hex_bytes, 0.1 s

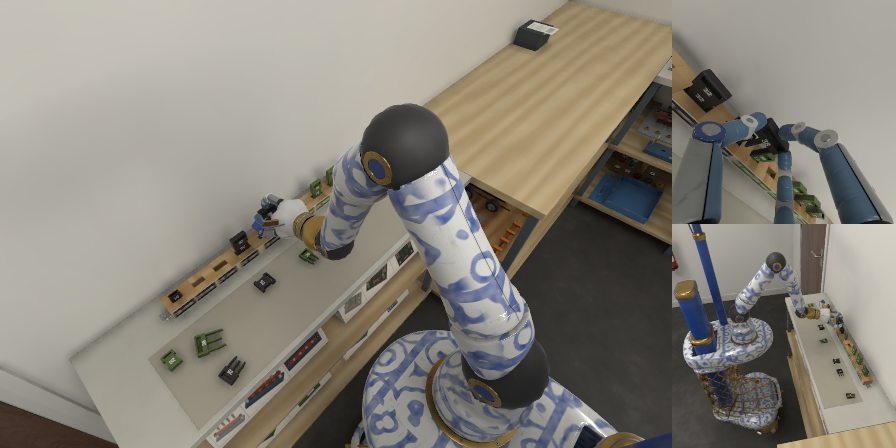R -180 647 594, -66 33 67, 49 -48 73, 31, tips 0 -31 146, 2 1 143, -31 19 147. Base. Camera 793, -2 77 64, 100 2 0

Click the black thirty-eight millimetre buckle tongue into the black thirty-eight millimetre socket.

8137E884A7D98507F9E3A800800800800800800800800800800800800
